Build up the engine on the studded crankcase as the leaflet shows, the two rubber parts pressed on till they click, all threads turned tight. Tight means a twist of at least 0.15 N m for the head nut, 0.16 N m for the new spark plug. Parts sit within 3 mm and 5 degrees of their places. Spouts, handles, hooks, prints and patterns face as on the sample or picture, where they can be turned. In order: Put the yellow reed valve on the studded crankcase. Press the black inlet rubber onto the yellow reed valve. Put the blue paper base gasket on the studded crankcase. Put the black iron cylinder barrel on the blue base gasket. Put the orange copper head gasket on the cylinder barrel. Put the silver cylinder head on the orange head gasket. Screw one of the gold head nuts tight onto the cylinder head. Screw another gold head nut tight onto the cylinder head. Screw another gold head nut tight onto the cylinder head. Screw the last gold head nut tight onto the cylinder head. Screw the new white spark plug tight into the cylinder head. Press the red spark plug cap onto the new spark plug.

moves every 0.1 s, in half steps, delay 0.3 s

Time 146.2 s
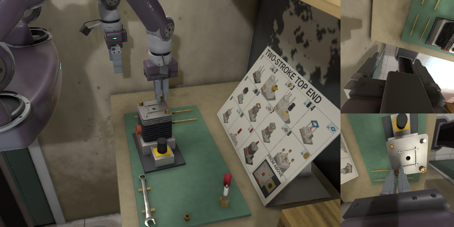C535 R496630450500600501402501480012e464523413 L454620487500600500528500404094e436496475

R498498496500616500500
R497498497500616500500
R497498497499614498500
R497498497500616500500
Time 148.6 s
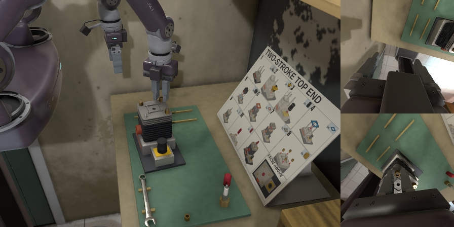C535 R496630450500600500593500463021e464523413 L454620487500600500528500404094e436496475

R499498498500416500500
R499498498500396500500
R498498496500388500500
R497498497500384500500
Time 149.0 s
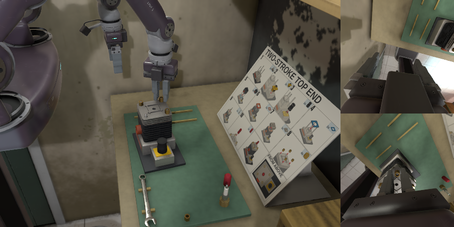C535 R496630450500600500598500480021e464523413 L454620487500600500528500404094e436496475

R499498498500384500500
R499498498500384500500
R499498498500384500500
R499498498500384500500
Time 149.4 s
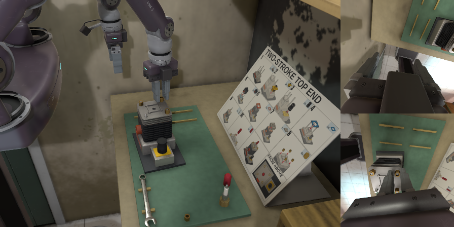C535 R496630450501600500583499556021e464523413 L454620487500600500528500404094e436496475

R498498496500386500500
R498498496500384500500
R499498498500384500500
R497498499500384500500
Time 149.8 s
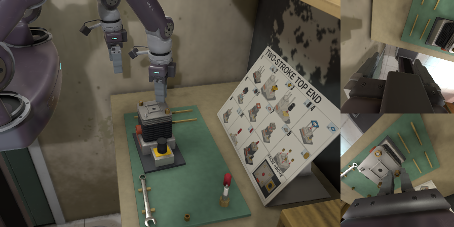C535 R496630450501600500512500599021e463523413 L454620487500600500528500404094e436496475

R497498499500384500500
R498498496500384500500
R498498496500384500500
R498500496500386500500
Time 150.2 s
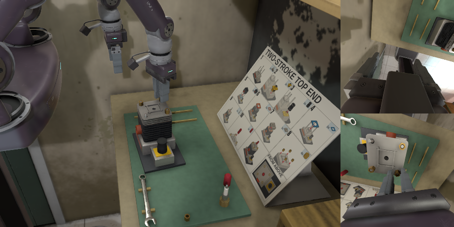C535 R496630450501600501433500574021e463523413 L454620487500600500528500404094e436496475

R499498498500384500500
R499498498499384498500
R497498499499384498500
R497498497500386500500
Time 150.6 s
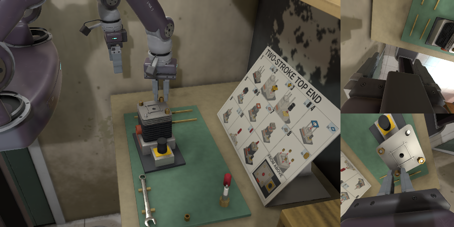C535 R496630450501600501400501498021e464523413 L454620487500600500528500404094e436496475

R499498498500384500500
R499498498500384500500
R499498498500398500500
R498498496500420500500
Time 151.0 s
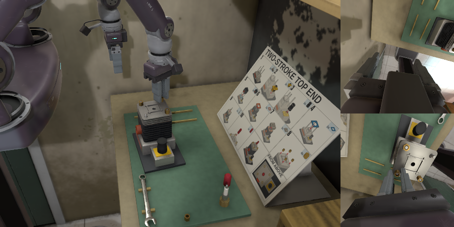C535 R496630450500600501436501423021e464523413 L454620487500600500528500404094e436496475

R497498497500448500486
R497498497500476500500
hold
hold
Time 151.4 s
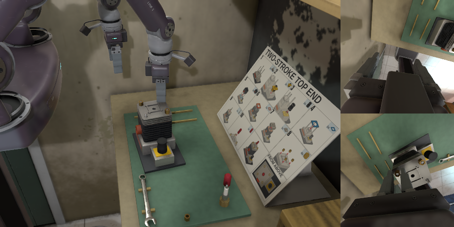C535 R496630450500600501504501400021e464523413 L454620487500600500528500404094e436496475

R499498498500520500500
R499498498500554500500
R499498498502584499500
R499500498502604499500
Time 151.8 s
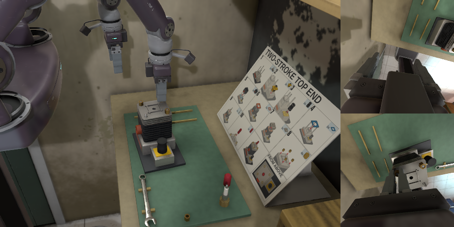C535 R496630450500600500515500401012e464523413 L454620487500600500528500404094e436496475

R499500498502612499500
R499500498502616499500
R499500498499616498500
R499500498499616498500
